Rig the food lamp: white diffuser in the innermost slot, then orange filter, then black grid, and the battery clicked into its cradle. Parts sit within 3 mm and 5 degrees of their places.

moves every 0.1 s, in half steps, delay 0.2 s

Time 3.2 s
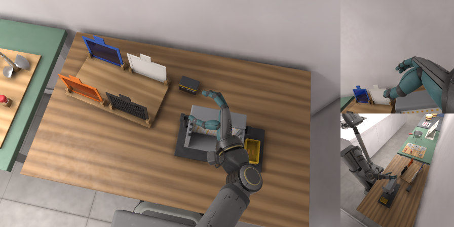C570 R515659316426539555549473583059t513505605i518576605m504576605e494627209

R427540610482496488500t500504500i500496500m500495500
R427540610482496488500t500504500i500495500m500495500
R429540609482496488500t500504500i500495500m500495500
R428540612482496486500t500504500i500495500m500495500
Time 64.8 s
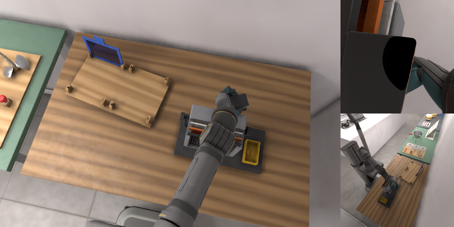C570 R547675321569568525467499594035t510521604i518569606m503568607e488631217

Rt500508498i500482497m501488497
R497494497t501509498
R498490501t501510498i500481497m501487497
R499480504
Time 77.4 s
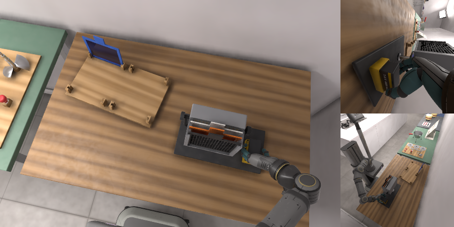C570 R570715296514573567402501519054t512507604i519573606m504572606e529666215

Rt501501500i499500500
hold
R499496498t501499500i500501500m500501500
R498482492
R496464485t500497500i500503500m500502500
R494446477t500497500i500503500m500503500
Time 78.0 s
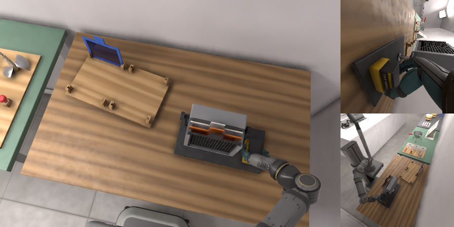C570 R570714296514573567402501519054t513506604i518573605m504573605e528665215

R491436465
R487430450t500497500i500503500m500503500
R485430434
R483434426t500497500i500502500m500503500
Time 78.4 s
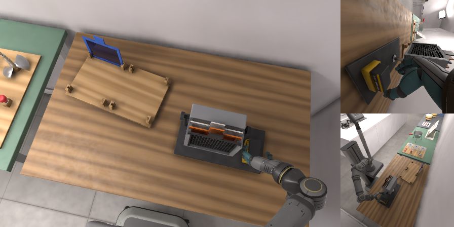C570 R569704290514573567402502519060t513503604i518576605m504576605e525658210

R484440430i500502500
R485454442
R489466459
R494482477500498500500
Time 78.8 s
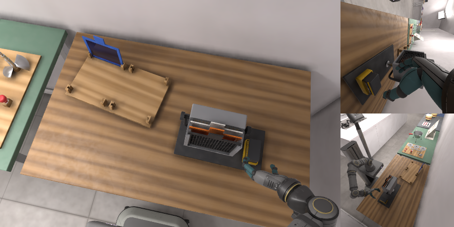C570 R566694279515573567402502519064t513501604i518578605m504578605e521651204

hold
hold
hold
hold
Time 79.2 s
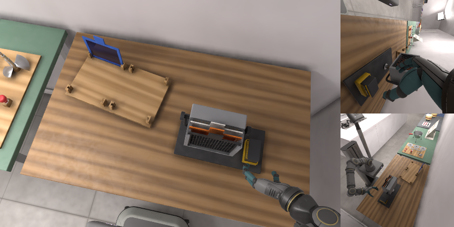C570 R565691275514572568402502519065t513501604i518578605m504578605e518648201

hold
hold
hold
hold
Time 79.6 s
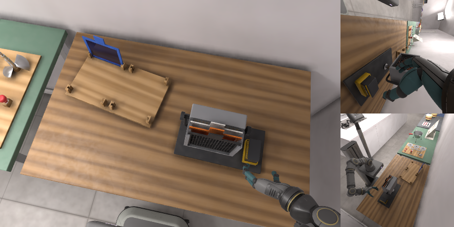C570 R565691275514572567402502519065t513501604i518578605m504578605e518648201

hold
hold
hold
hold
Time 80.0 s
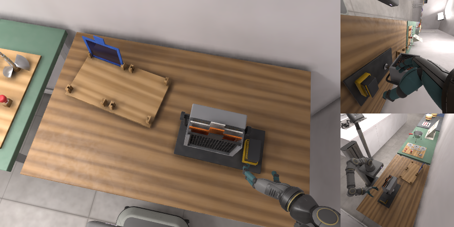C570 R565691275514572567402502519065t513501604i518578605m504578605e518648201

done
